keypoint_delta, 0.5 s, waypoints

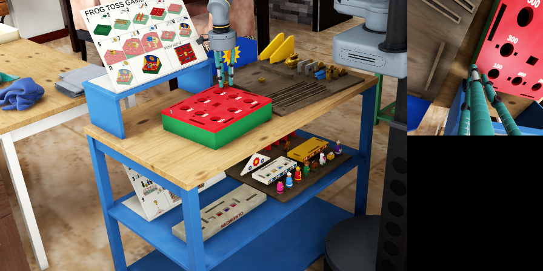R 23 719 1807, 0 100 0, 32 0 -95, 30. Base. Camera 816, -4 46 89, 100 8 0

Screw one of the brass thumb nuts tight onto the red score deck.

R500501500454499467547499535 B500500500
